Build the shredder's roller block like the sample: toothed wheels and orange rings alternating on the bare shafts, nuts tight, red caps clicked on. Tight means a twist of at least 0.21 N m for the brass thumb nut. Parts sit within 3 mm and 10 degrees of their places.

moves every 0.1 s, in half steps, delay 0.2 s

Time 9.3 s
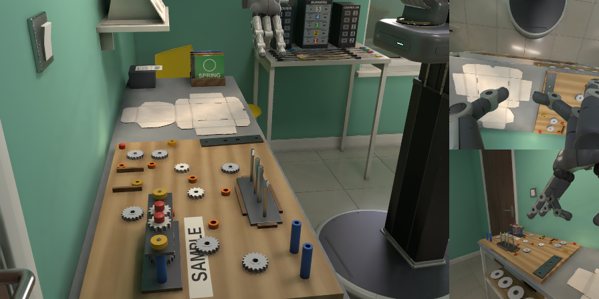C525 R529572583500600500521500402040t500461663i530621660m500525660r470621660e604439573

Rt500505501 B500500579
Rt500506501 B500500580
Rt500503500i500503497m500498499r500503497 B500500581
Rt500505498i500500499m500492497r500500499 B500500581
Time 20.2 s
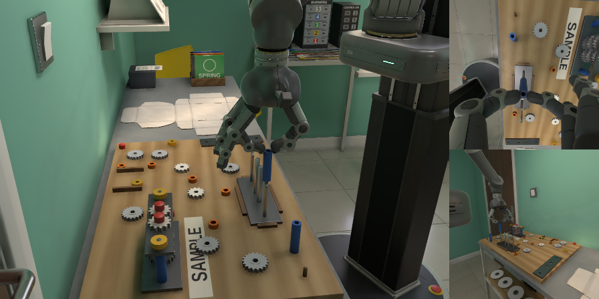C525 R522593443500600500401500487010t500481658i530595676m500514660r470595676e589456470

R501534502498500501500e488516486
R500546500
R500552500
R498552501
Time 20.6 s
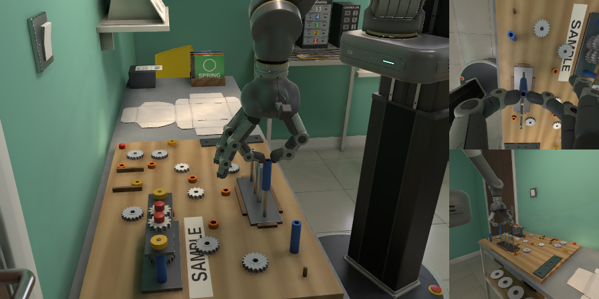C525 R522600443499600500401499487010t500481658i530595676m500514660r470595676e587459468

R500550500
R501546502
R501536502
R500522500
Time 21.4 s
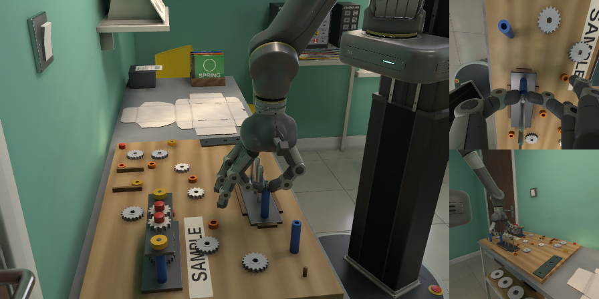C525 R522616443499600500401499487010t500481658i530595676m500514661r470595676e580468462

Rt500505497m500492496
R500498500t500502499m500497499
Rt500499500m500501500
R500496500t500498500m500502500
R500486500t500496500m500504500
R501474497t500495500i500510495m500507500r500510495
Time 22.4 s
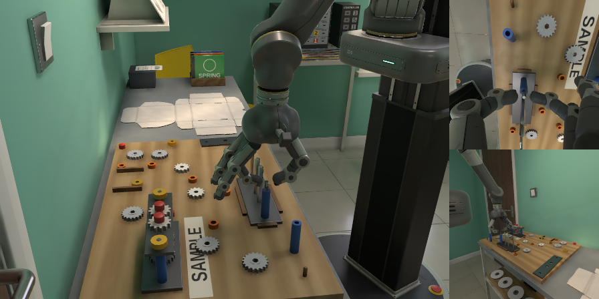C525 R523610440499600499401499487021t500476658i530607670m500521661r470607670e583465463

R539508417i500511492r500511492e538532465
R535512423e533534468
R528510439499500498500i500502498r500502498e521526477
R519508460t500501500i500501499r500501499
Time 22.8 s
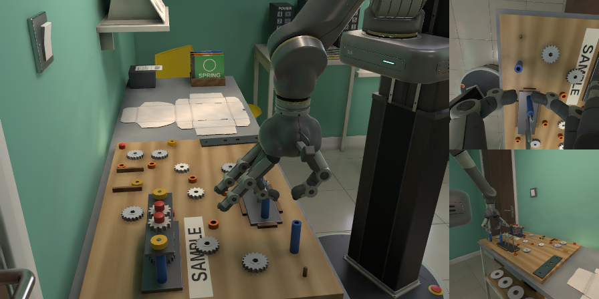C525 R531610423499600500401500488023t500476658i530624658m500522661r470624658e591469458

R508504482i500502498r500502498
Ri500503497r500503497
hold
hold
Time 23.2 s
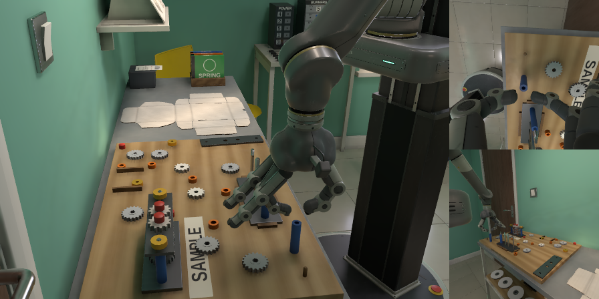C525 R534611416500600500401500488022t500476658i530622659m500522661r470622659e594474454

R500514500i500504496r500504496
R500526500
R498530501
R500526500
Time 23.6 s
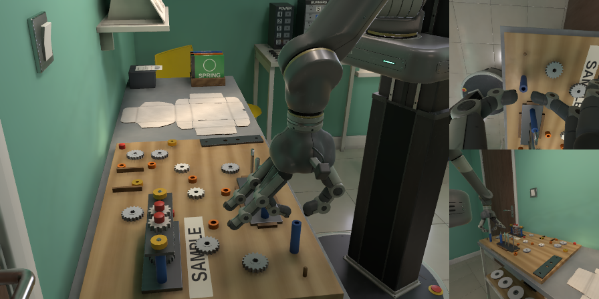C525 R534613416500600500401500488022t500476658i530622659m500522661r470622659e594474454

R500514500
hold
hold
R501500502
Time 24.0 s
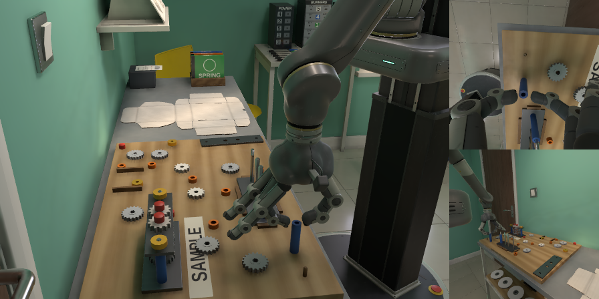C525 R534618416500600500401500487022t500476658i530622659m500522661r470622659e592477452

Rt500504500i500503497m500495500r500503497
Rt500505500m500494500
hold
Rt500504500i500503497m500494500r500503497
Rt500503500m500494500
Rt500499500m500498499
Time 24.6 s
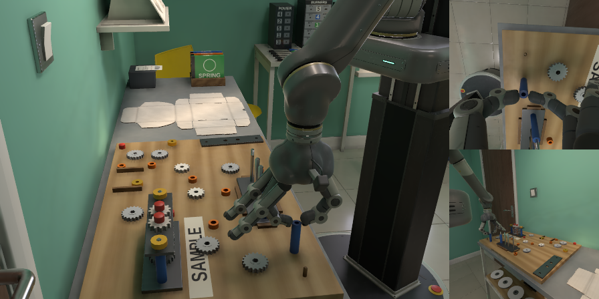C525 R534618416500600500401500487013t500480658i530621660m500517661r470621660e592477452

Rt500501498i500502498m500495497r500502498
Ri500499500m500495496r500499500
Rt500504498i500499501m500495498r500499501
R500498500i500499501m500494498r500499501
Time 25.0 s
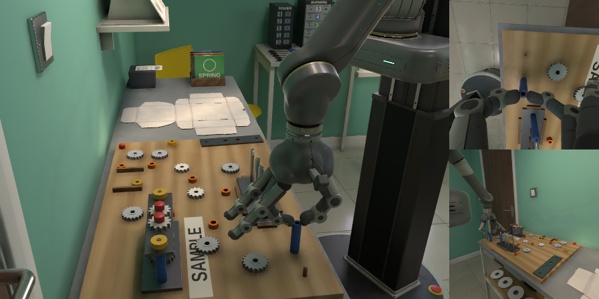C525 R534618416500600500401500487010t500480658i530620661m500514660r470620661e592477452

R500492500t500505498i500499501r500499501
R500480500t500506497i500497502m500492496r500497502
R499464503i500495503m500491496r500495503
R498442508t500507497i500496503m500490495r500496503
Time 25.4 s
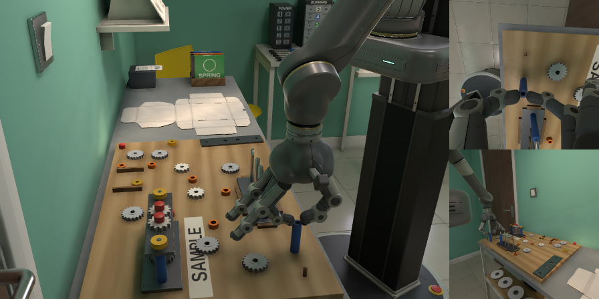C525 R534617416500600500401500487010t500481658i530617663m500514661r470617663e592477452

R494424517t500507496i500493505r500493505
R490424540i500492505r500492505
R483434564i500495503r500495503
R478450581i500496502r500496502
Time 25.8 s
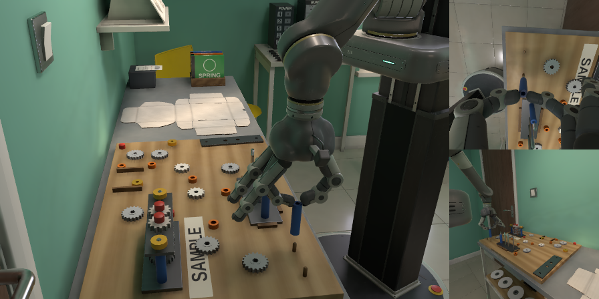C525 R534605418500600500401500487010t500481658i530612668m500514661r470612668e595469457

R476462589i500495503r500495503e494458542
R475472591
R475478591i500495502r500495502
R474486594
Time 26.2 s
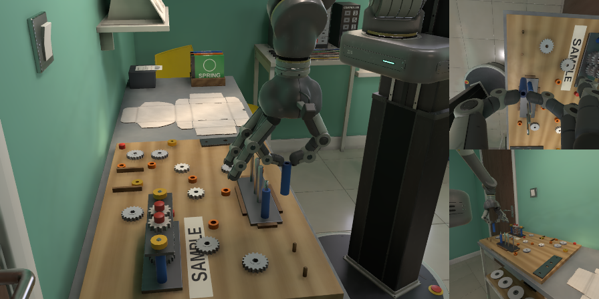C525 R529593435500600499401500488010t500481658i530604672m500514661r470604672e594457468

R474492597
R475496596i500495502r500495502
R474500594
R475506591
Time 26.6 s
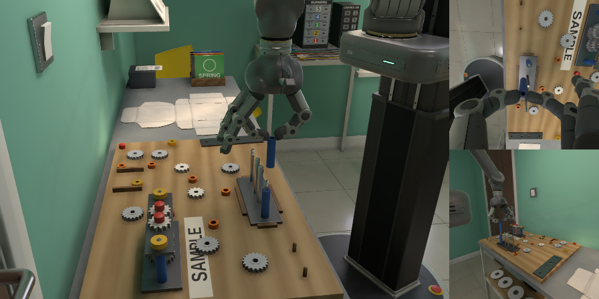C525 R524590455500600499401500487010t500481658i530599674m500514661r470599674e589450477

R478510583
R484510566e480500513
R487508543
R495504521
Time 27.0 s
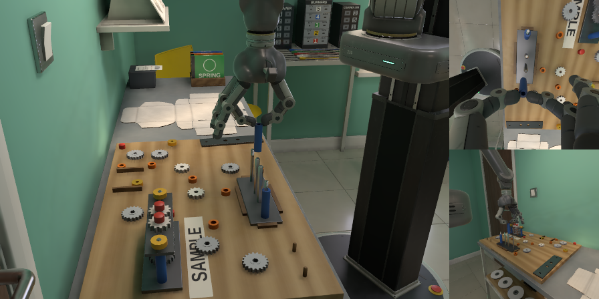C525 R519591475500600499401500487010t500481658i530595676m500514661r470595676e582447485

hold
R500500500
hold
hold
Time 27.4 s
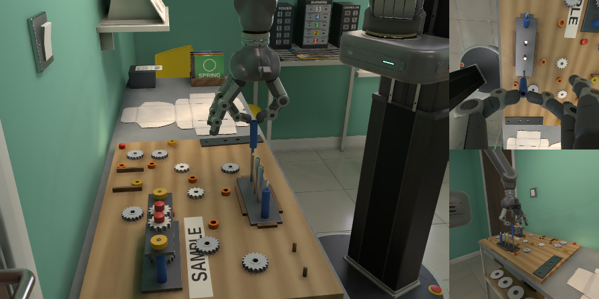C525 R517592481500600500401500487010t500481658i530595676m500514661r470595676e580447486

R500506500
R497512499498500501500
R497518499
R498522501
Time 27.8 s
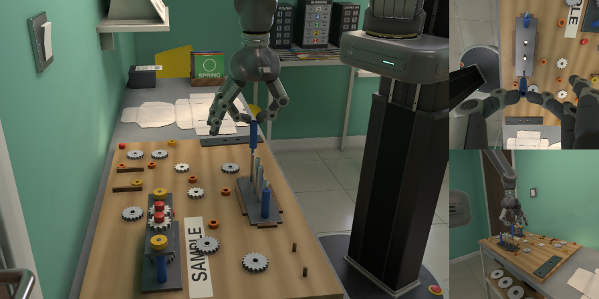C525 R517593481500600500401500487010t500481658i530595676m500514661r470595676e580447486

R500534500
R500546500
R500552500
R500552500
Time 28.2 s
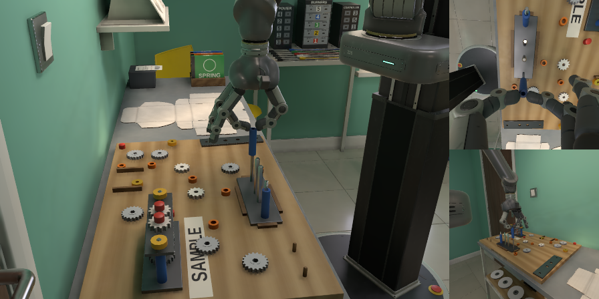C525 R517598481500600499401500488010t500481658i530595676m500514661r470595676e576450484

R501550502
R500546500
R500536500
R500522500
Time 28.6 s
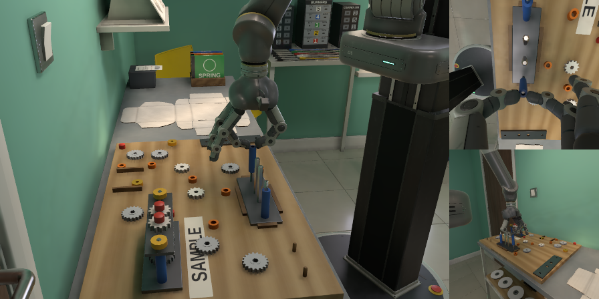C525 R517610481500600499401500488010t500481658i530595676m500514661r470595676e568456481

R500510500
hold
hold
Rt500506497m500492496
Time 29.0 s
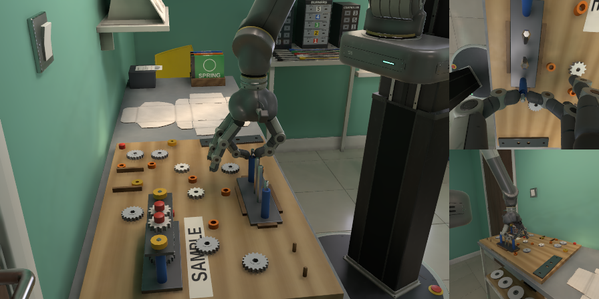C525 R517615481500600499401500487010t500481658i530595676m500514661r470595676e564460480

Rt500502499m500497499
R500498500t500499500m500501500
R500496500t500498500m500502500
R500482500t500496500m500504500
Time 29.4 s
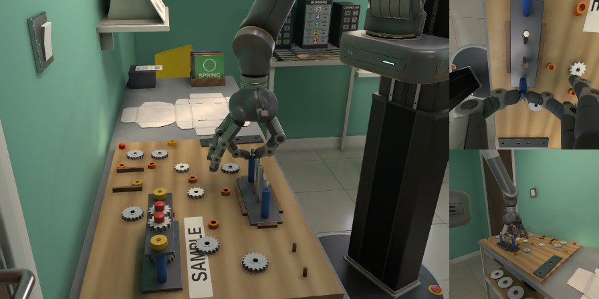C525 R517615481500600499401500487010t500481658i530595676m500514661r470595676e564459480

R497466499t500494500i500510495m500508500r500510495
R487454501500492500500t500496500i500519489r500519489
R470454503500482500500i500520488m500504499r500520488
R441482505500468500500i500519487r500519487
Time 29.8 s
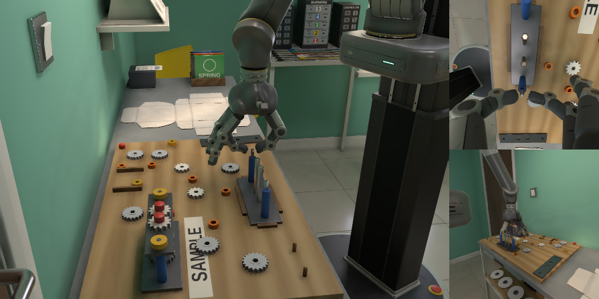C525 R516610481500600499401500487020t500477658i530599674m500519661r470599674e567457481

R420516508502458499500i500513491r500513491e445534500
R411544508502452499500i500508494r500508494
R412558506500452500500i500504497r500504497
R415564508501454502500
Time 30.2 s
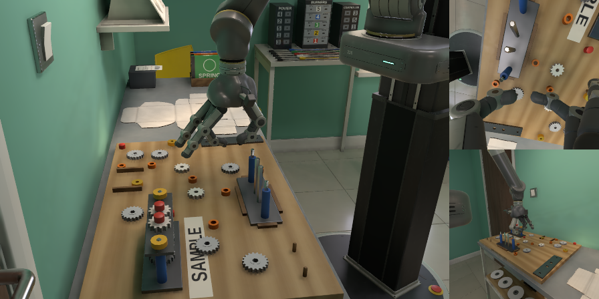C525 R502609483500600500408500461023t500475658i530622659m500522660r470622659e562458483

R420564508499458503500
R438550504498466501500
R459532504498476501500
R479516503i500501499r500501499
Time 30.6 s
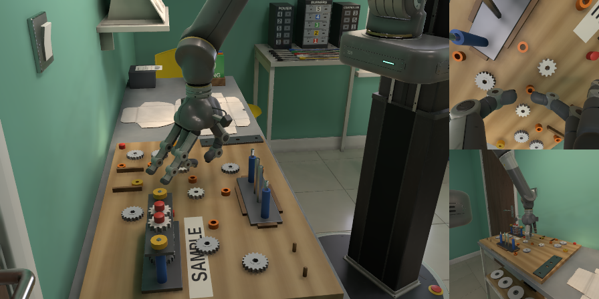C525 R484622484501600500426501432023t500475658i530624658m500522660r470624658e545473485

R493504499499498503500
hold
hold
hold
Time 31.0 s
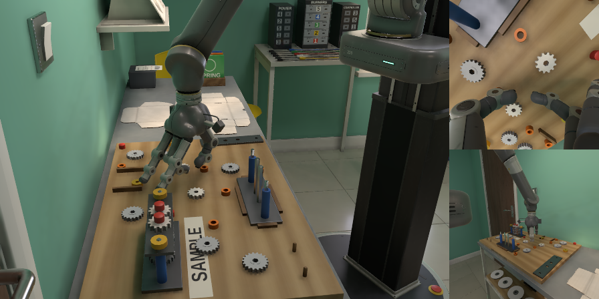C525 R480625485500600500432500427023t500475658i530624658m500522660r470624658e539478487

hold
R505490509500502500500
R511484519500506500500
R522492545500514500500
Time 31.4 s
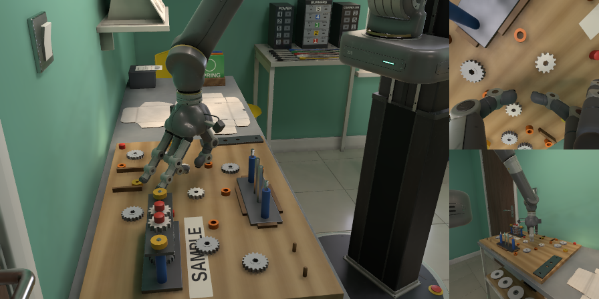C525 R480625485500600500432500427023t500475658i530623658m500522660r470623658e540477487

R531506565500522500500
R528510562500520500500
R521508546500516500500
R513506520
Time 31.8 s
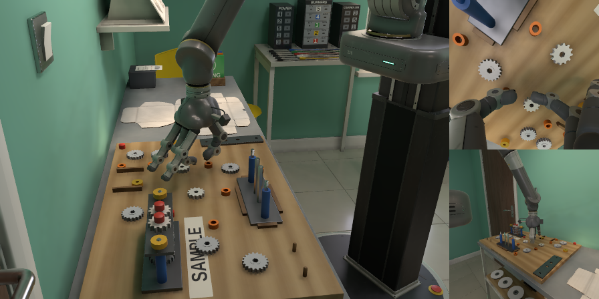C525 R485624495500600500423500436023t500475658i530623658m500522660r470623658e540473491

R505502504
hold
R500500500
R498498501
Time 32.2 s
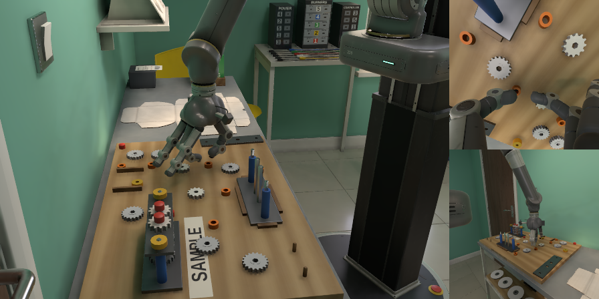C525 R488625500500600500420500440023t500475658i530623658m500522660r470623658e539472494

R498486501e510494492
R500470500
R502448499
R501430502
R498422501
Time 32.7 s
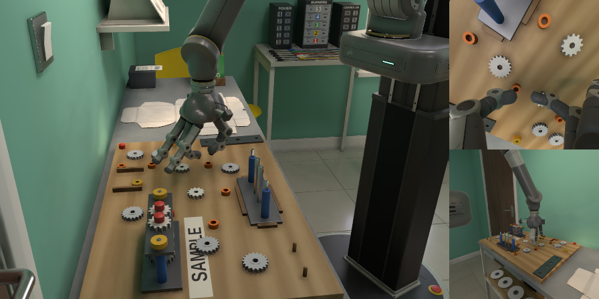C525 R487622500500600500420500439023t500475658i530623658m500522660r470623658e541470493

R500424500
R500442500
R500462500
R500484500
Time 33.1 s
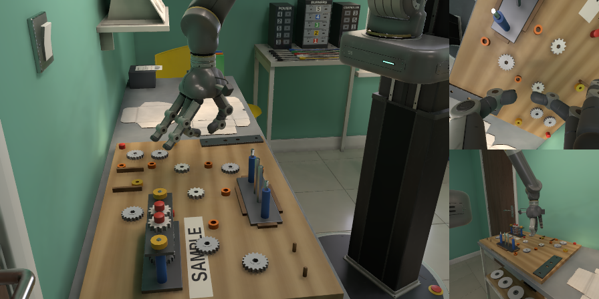C525 R487606500499600500420499439023t500475658i530623658m500522660r470623658e550460495

R500496500
hold
hold
R501514502500496500500
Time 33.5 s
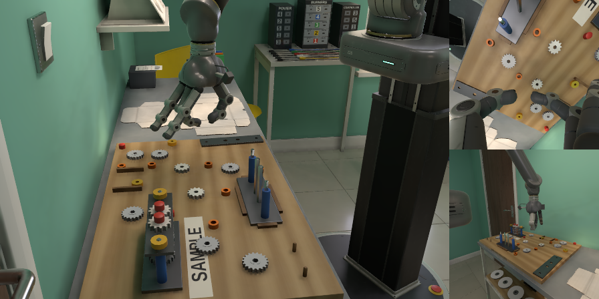C525 R488601500500600500420500439023t500475658i530623658m500522660r470623658e553457496

R503532505500494500500
R504556511500490500500
R505576513500486500500
R508586514500484500500
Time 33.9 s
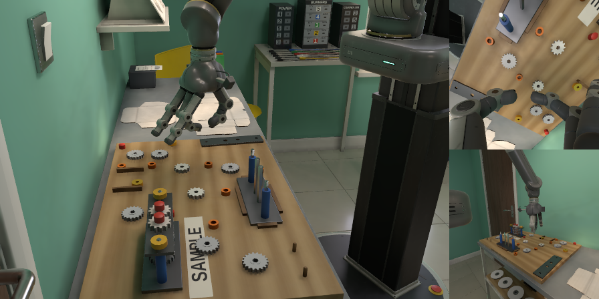C525 R488606500500600500423500437023t500475658i530623658m500522660r470623658e551459496

R507586512500484500500e451548507
R506570510498488501500e460542506
R504554507498494501500e470534508
R503538505e479524507
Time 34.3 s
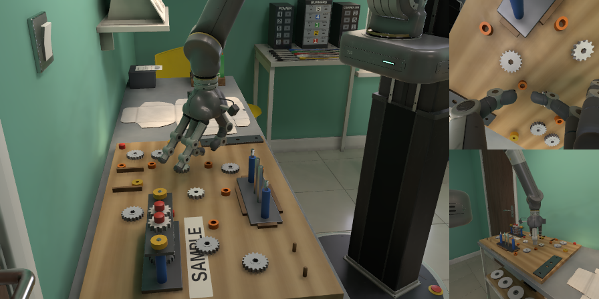C525 R489624503501600500431501428023t500475658i530623658m500522660r470623658e540469497

R501524502501498502500e487516505
R500510500e495506503
R500502500e498502501
R500500500
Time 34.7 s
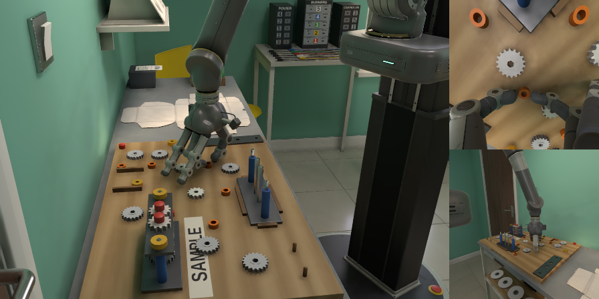C525 R490632504500600500432500426023t500475658i530623658m500522660r470623658e535475498

hold
Rt500505499m500496500
Rm500495500
Rt500505499m500495500
Rt500504500m500495500
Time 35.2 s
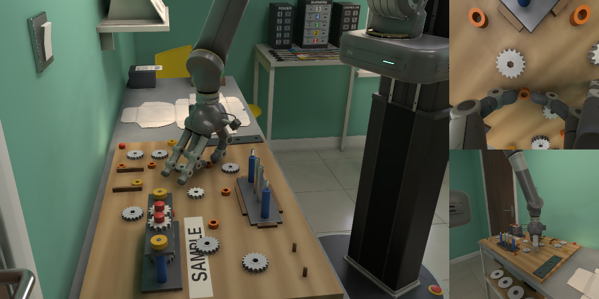C525 R490632504500600500432500426020t500477658i530623658m500520660r470623658e535475498

Rm500495500
Rt500499499i500501499m500498499r500501499
Rt500502498i500498501m500494497r500498502
Ri500495504r500495504
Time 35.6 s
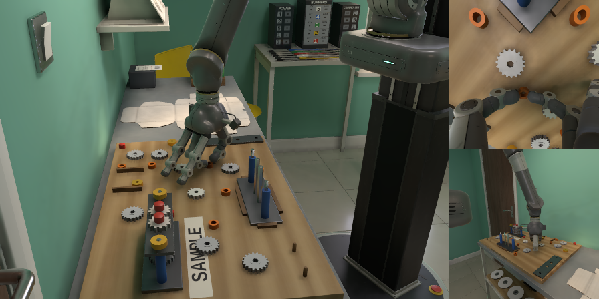C525 R490632504500600500432500426013t500480659i530623658m500517661r470623658e535475498

Rt500504498i500494505m500494497r500494505
R500498500t500505498i500496503m500493497r500494505
R500494500i500498502r500496503
R500480500t500506497i500498501m500492496r500497502
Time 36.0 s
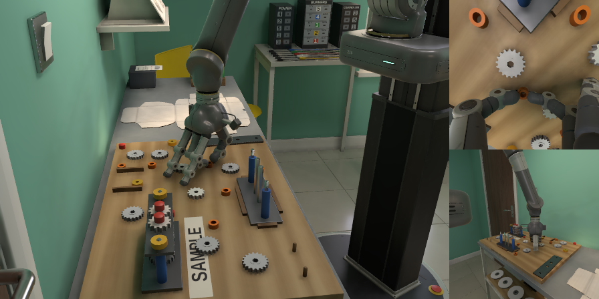C525 R490632504500600500432500426013t500479658i530615666m500516660r470616665e535475498

R501464497t500507497i500498501m500491496r500497502
R511444487499502498500i500497502m500490496r500496503
R522430474499504498500i500493504r500494504
R535430456500506500500
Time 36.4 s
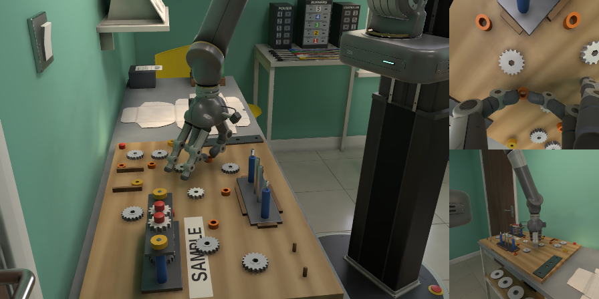C525 R490626504500600500432500427013t500480658i530611668m500516660r470612668e537472498

R546442443502508499500i500494503r500498501
R552454432502510499500i500494503r500498501e570466457
R554462429500510500500i500494503r500498501e568472458
R558470427500508500500i500494503r500496502
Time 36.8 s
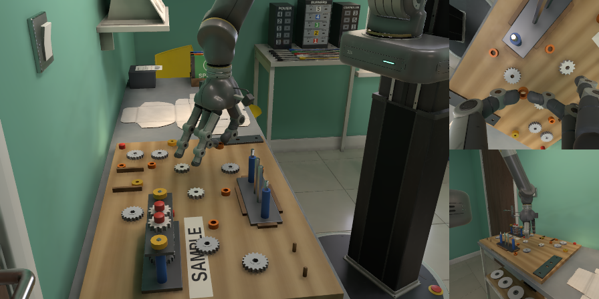C525 R498612493500600500428500430012t500480658i530603672m500516661r470606671e550460494

R558476427502508499500
R557484430501510497500i500496502r500496502
R552490432499510498500
R542496447500506500500r500496502
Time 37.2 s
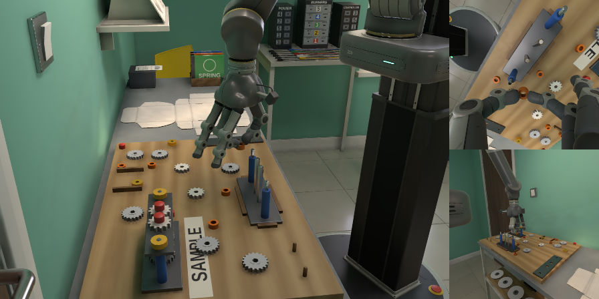C525 R511605477500600500423500436012t500480658i530597675m500516661r470602673e565455485

R529502466500504500500
R514504483
R503502496499500498500
Rr500498501
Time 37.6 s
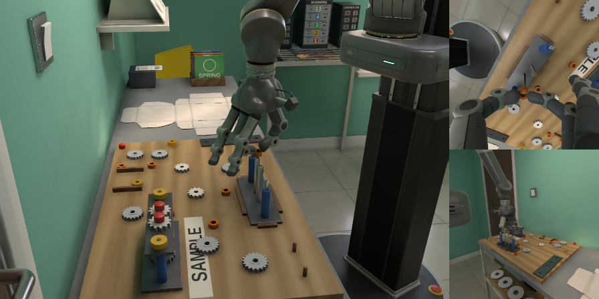C525 R519605467500600500420500440012t500480658i530595676m500516661r470599675e573454480

hold
hold
R500506500
R499514498
R499522498
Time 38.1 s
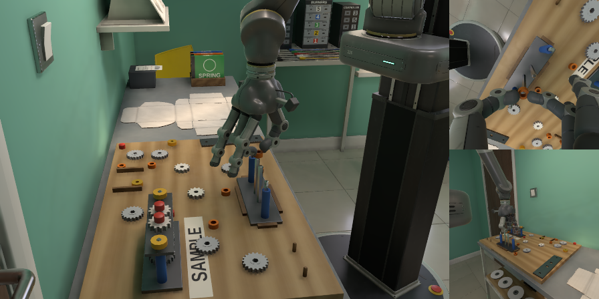C525 R519605467500600500420500439012t500480658i530595676m500516661r470597676e573454480

R499526498
R498538501
R500548500
R500552500
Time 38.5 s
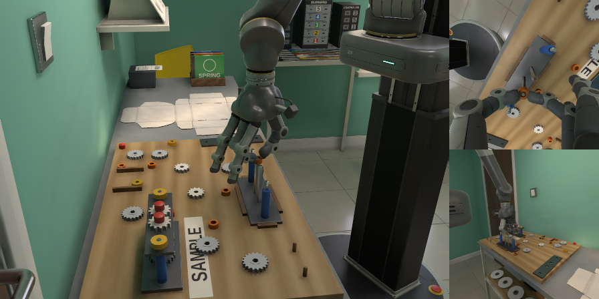C525 R519609466500600500420500439012t500480658i530595676m500516661r470597676e570457478

R500552500
R501550502
R501548502e474534487
R500536500
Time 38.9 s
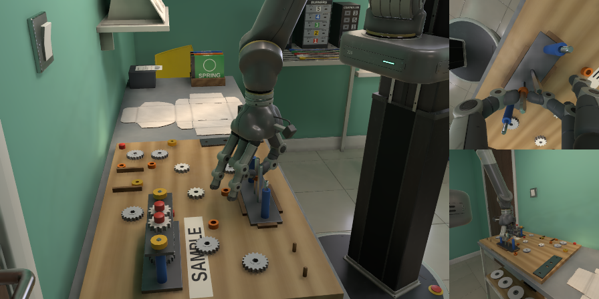C525 R519621466500600500420501439012t500480658i530595676m500516661r470597676e563464476

R500524500
R500510500
R500502500
hold
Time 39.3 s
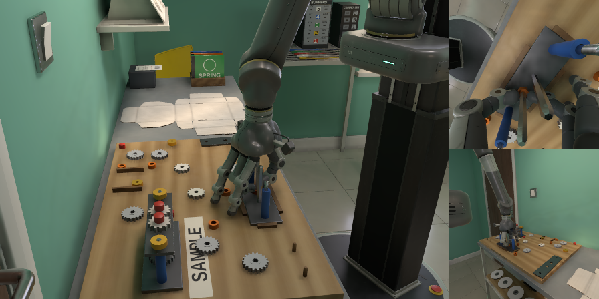C525 R519629466500600500420500439012t500480658i530595676m500516661r470597676e559470473

hold
Rt500503498m500495497
R500498500t500500501m500499500
Rt500498500m500502500
R500496500t500497500m500503500
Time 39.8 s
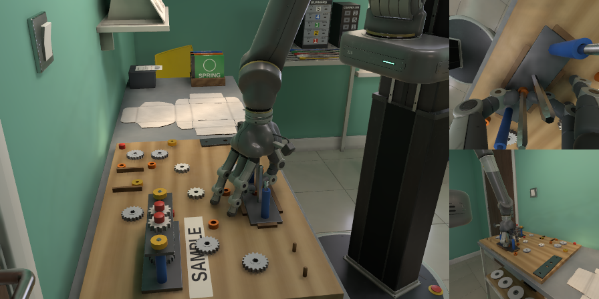C525 R519629466500600500420500439012t500480658i530595676m500516661r470597676e558470473

R501486502t500495500i500502499m500506500r500502499
R500468500t500489500i500515491m500513500r500514492
R500442500t500485501i500517491m500517500r500517490
R498420501i500516490r500516490
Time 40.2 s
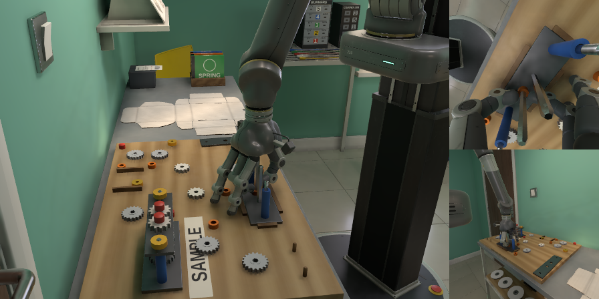C525 R519628466500600500420500439018t500477659i530595676m500518661r470597676e559469474

R500414500i500516489r500513490
R500418496t500497500r500511491
R497432474502498499500i500509492r500508493
R498448451502496499500r500505496
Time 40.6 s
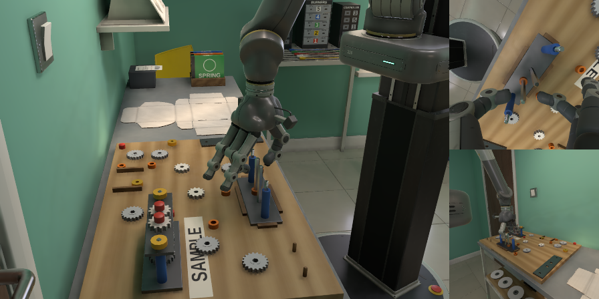C525 R519612466500600499420500439047t500464659i530615665m500534661r470616664e568458478

R495464425502494499500i500504496
R493476408500492500500i500503497r500501499
R492488399500492500500i500503497e520528457
R493496396500492500500
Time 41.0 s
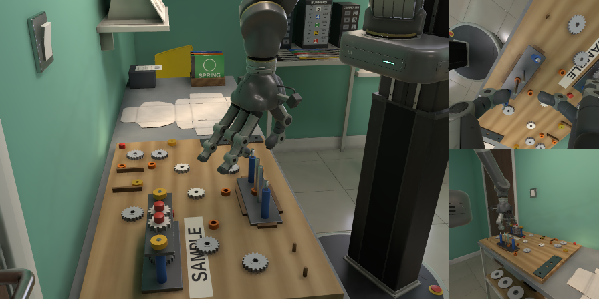C525 R518600456500600500422500437049t500463659i530620662m500535661r470625657e577454478

R494506398500492500500i500503497r500503497
R493514401500492500500i500503497
R492524404498490501500i500503497
R495534404498492501500
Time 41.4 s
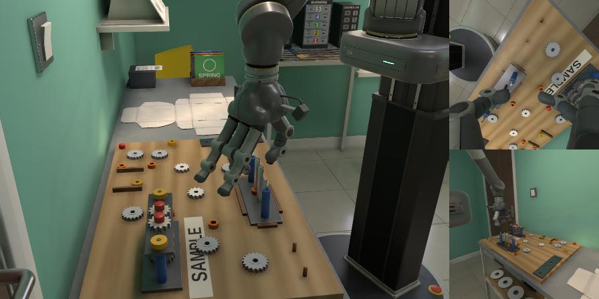C525 R517599434500600500426501433049t500463659i530618663m500535661r470621660e580462468

R495548413498494501500i500505496
R493564426498494501500i500506495
R494580453
R498584476498498501500i500505496
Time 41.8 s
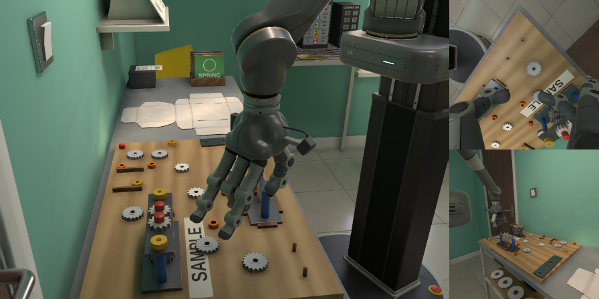C525 R515606413500600501430501428049t500463659i530616665m500535661r470622659e577475458

R498568492i500505496
R500548500i500505496e492528490
R499524503i500503497e497514495
Re500502500
